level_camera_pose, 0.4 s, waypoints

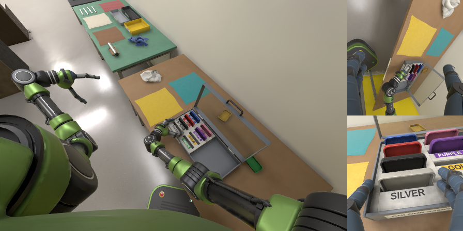R 19 848 441, 78 44 44, 49 -1 -87, 108, tips 0 -63 146, 12 62 147, -12 62 147. L -445 567 518, 50 84 21, 53 -49 69, 126, tips 0 75 145, 12 -74 147, -12 -74 147. Base. Camera 1749, 0 85 53, 100 0 0
R505712360578544544549499413108t500500500i500500500m500500500 L389642380550584521553451569126t500500500i500500500m500500500 B500500500

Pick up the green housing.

R504708360579544544549498413109m500501500 L389642380550584521554451568126 B501500500
